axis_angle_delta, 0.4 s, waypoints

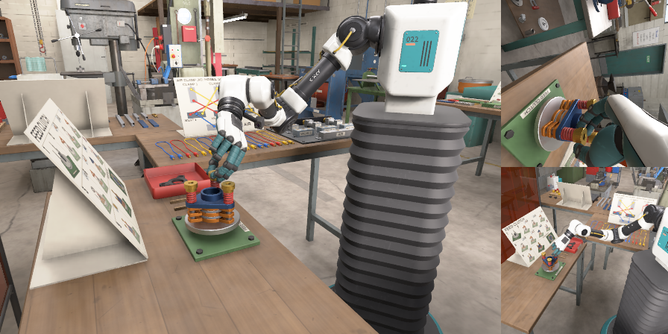R 541 -389 124, 50 -35 -79, 57 82 0, 18, tips 14 30 123, 23 63 125, 5 62 125, -10 40 62, -21 40 56. Base. Camera 1135 -44 373, -87 -38 -33, -40 92 1

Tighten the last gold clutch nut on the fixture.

position: 0.0 0.2 0.1; rotation: 0.03 0.00 -1.00 6.7; gripper: 0.4; thumb: 0.6 3.5 -1.6; index: -0.3 -2.0 -0.8; middle: 0.0 -1.8 -0.9; ring: 0.0 0.1 -0.4; little: 0.0 0.1 -0.3
